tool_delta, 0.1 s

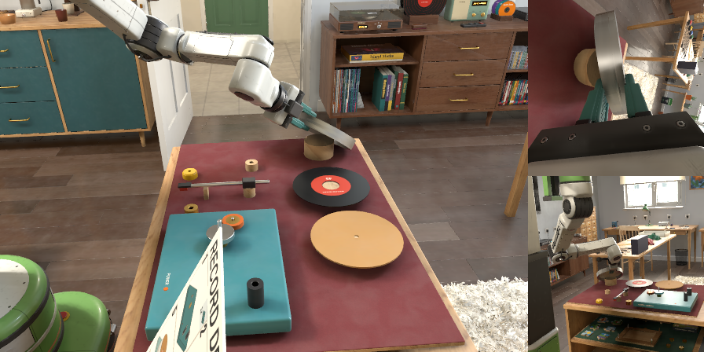R 96 439 1048, 61 62 49, 49 -78 38, 27. Base. Camera 562, -1 50 87, 100 3 0

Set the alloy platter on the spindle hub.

R500526504519500500473 B500500500
